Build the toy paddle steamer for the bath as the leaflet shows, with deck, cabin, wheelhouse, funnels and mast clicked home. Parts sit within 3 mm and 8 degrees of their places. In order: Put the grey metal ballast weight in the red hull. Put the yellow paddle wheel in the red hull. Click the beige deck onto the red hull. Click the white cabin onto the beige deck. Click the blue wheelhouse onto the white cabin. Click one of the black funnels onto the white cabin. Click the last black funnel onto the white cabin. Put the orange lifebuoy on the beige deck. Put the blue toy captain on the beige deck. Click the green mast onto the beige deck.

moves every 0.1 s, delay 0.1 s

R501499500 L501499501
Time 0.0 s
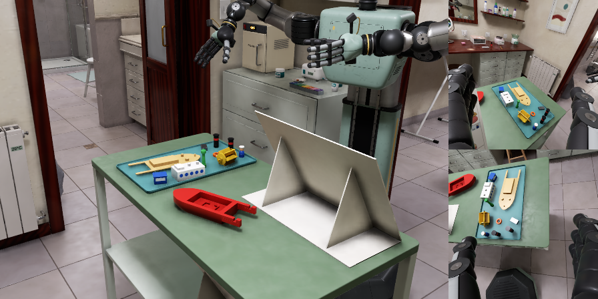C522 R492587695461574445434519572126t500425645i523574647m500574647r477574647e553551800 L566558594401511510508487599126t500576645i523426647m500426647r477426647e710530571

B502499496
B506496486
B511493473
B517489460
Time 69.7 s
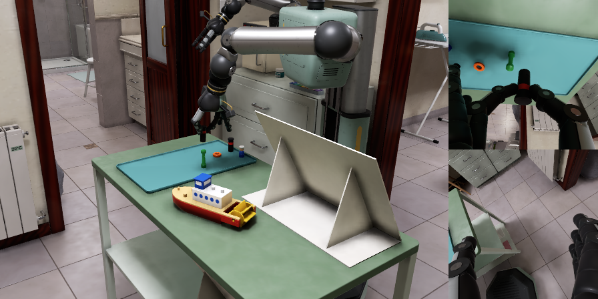C522 R475587777437574476486519597126t500425645i523574647m500574647r477574647e585551829 L487621592475593525423496436012t500516644i523413641m500487646r477421644e575544550

L501492449500493500500
L502494449501492500500
L503495448501491500500
L505496448501491500500
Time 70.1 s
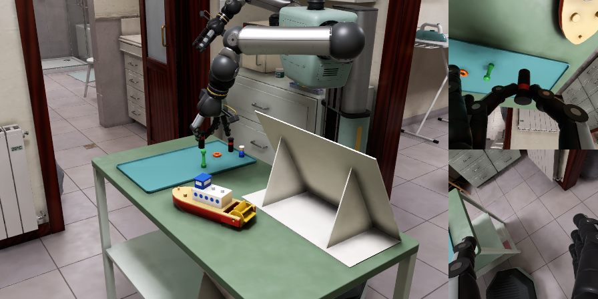C522 R475587777437574476486519597126t500425645i523574647m500574647r477574647e585551829 L487619570472593523431497427012t500516644i523413641m500486646r477422645e581545548

L507498449502492499500
L509500449502492499500
L512503450501493500500e506500499
L514506452500494500500
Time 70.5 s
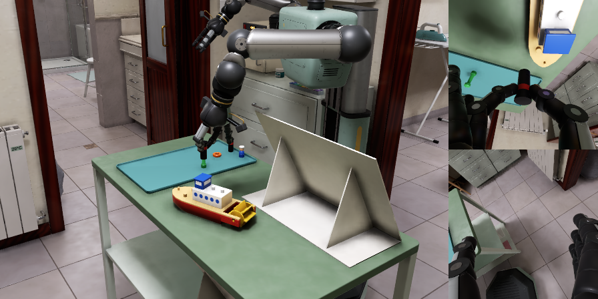C522 R475587777437574476486519597126t500425645i523574647m500574647r477574647e585551829 L490619548470593523440500420012t500516644i523413641m500486646r477422645e585546547

L514510460500496500500
L514515469500497500500
L511517480
L507516489499499500500
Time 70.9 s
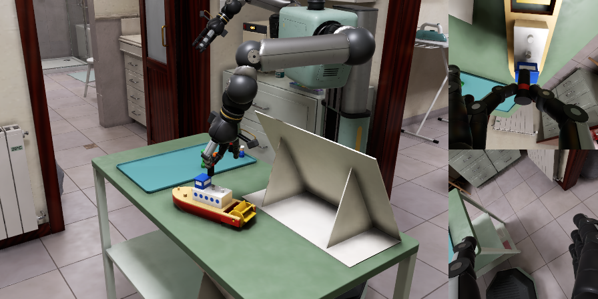C522 R475587777437574476486519597126t500425645i523574647m500574647r477574647e585551829 L495625533469593522444501417012t500516644i523413641m500486646r477422645e586548546

L504510496
hold
hold
hold
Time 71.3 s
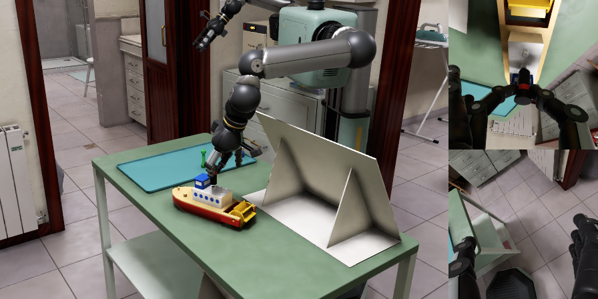C522 R475587777437574476486519597126t500425645i523574647m500574647r477574647e585551829 L496628532469593521444500417012t500516644i523413641m500486646r477422645e587550546

hold
hold
L500499501
L500499502
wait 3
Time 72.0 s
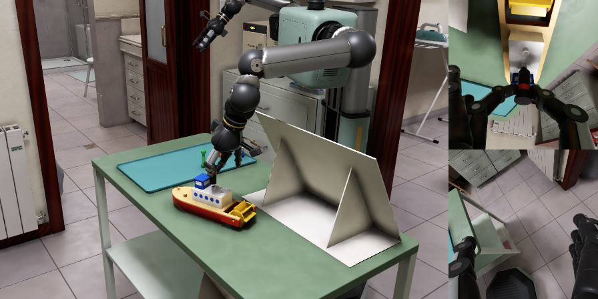C522 R475587777437574476486519597126t500425645i523574647m500574647r477574647e585551829 L496628533469593521444500417012t500516644i523413641m500486646r477422645e587549546

hold
L501501501501500500500
L501503500
L501504500
L501504500
L501504501
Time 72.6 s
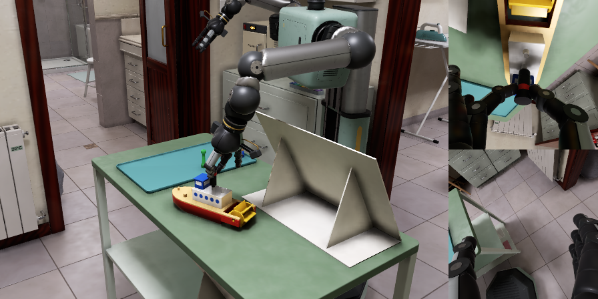C522 R475587777437574476486519597126t500425645i523574647m500574647r477574647e585551829 L496629533469593522444501417012t500516644i523413641m500486646r477422645e586550546

L501504501
L501504500
L501504500
L501504501
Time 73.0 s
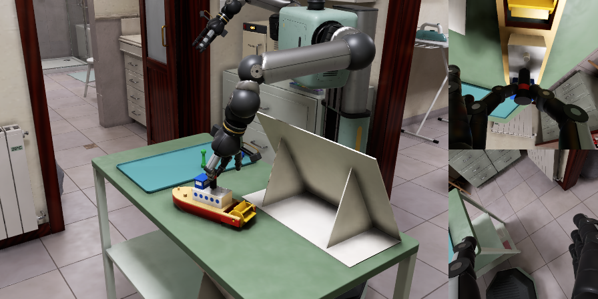C522 R475587777437574476486519597126t500425645i523574647m500574647r477574647e585551829 L496631533469593522444501417012t500516644i523413641m500486646r477422645e586551546

L501505501
L501505500
L502506500
L501507500t500477489m500537478
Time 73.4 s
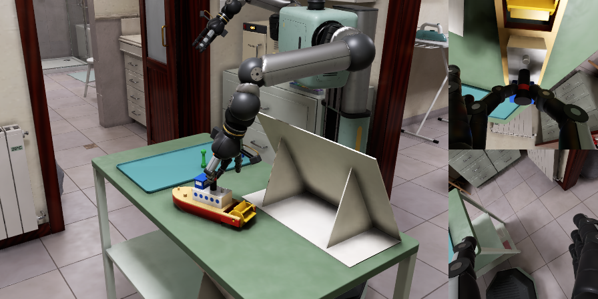C522 R475587777437574476486519597126t500425645i523574647m500574647r477574647e585551829 L496633533469592522444501417012t500516644i523413641m500486646r477422645e586551546

L501508500
L500500500500500500500
L501500500
hold
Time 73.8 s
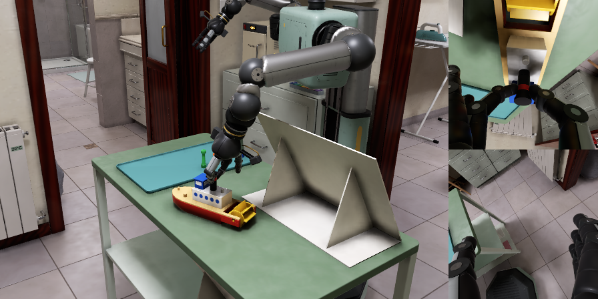C522 R475587777437574476486519597126t500425645i523574647m500574647r477574647e584551829 L496633533469592522444501417012t500516644i523413641m500486646r477422645e586552546

hold
hold
hold
L501500501500500499500t500481491m500531483
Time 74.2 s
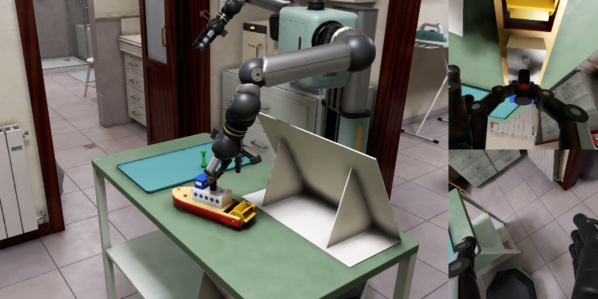C522 R475587777437574476486519597126t500425645i523574647m500574647r477574647e585551829 L496633533468592522444501417012t500516644i523413641m500486646r477422645e587552546

Lt500493497m500513495
Lt500501500m500500501
Lm500499500
hold
Lt500500499m500499500
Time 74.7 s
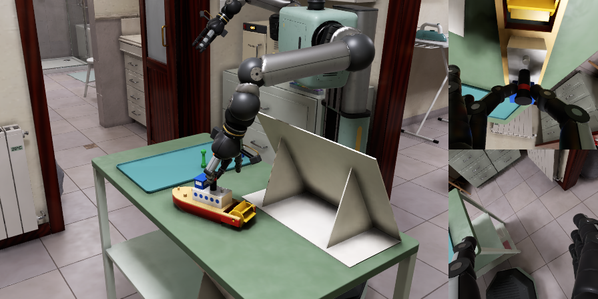C522 R475587777437574476486519597126t500425645i523574647m500574647r477574647e585551829 L496633533469593522444501417016t500518644i523413641m500484646r477422645e586551546

Lt500502500m500498500
L501497501t500507500i500496497m500492500r500493497
L501488500t500512501i500492494m500488500r500486492
L501479501t500515501i500488491m500487500r500485491
L499474503500499500500t500514501m500488500r500487491
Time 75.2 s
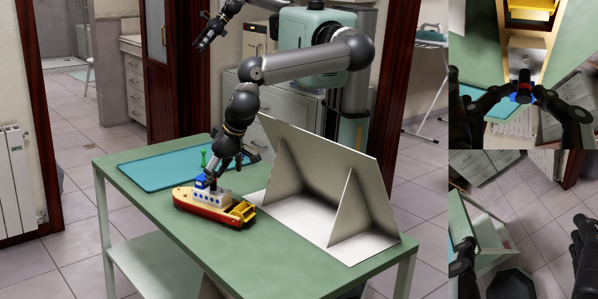C522 R475587777437574476486519597126t500425645i523574647m500574647r477574647e585551829 L496629533469593522444501417036t500527645i523406636m500474647r477411639e587550546

L495474507500498500500t500509500i500492494m500492500r500488491
L489476518500496500500t500504500i500495496r500491493
L483479529499495500500r500493495
L481484539499495500500
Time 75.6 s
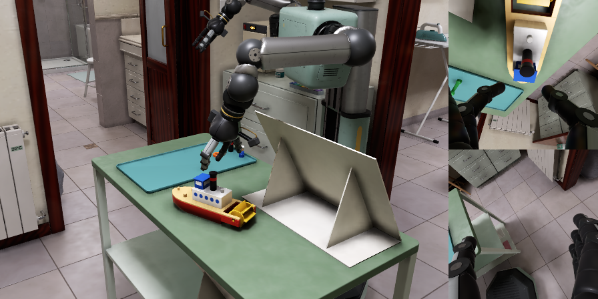C522 R475587777437574476486519597126t500425645i523574647m500574647r477574647e585551829 L492619538468593520448501415051t500535645i523399630m500467647r477400631e586547547

L480487546499495500500i500499499
L483492552498494501500e493495502
L487495554498494502500e494495502
L492498554498494502500e493496502
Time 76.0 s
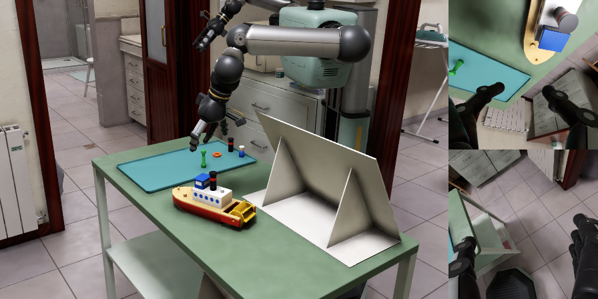C522 R475587777437574476486519597126t500425645i523574647m500574647r477574647e585551829 L484615558466593515455498411051t500535645i523398629m500466647r477397629e583545547

L495500556497494502500
L499503555498493502500
L503505555499492502500
L507507555500490501500
